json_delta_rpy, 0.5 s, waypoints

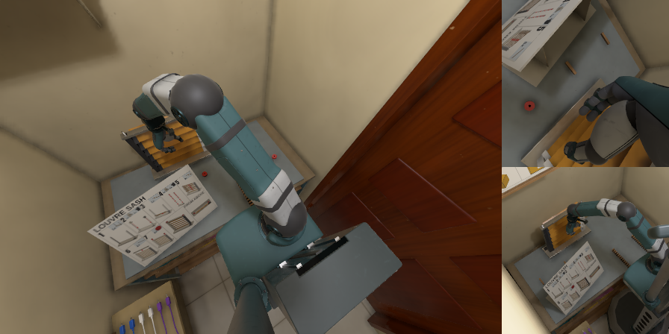R 592 204 1081, 19 -54 -82, 0 83 -55, 45, tips 15 17 124, 21 77 125, 4 78 125. Base. Camera -1 140 1695, 45 -25 -86, -49 -87 0

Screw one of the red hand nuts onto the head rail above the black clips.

{"arm": {"position": {"x": -18.4, "y": -11.0, "z": -95.5}, "rotation": {"roll": -1.0, "pitch": 17.8, "yaw": 41.4}, "grip": 0.48, "thumb": {"thumb_x": 0.1, "thumb_y": -1.4, "thumb_z": 0.5}, "index": {"index_x": 0.0, "index_y": 1.3, "index_z": 0.2}, "middle": {"middle_x": 0.0, "middle_y": -0.5, "middle_z": 0.0}}, "base": {"forward": 0.2, "left": 0.0, "turn_left": 0.0}}
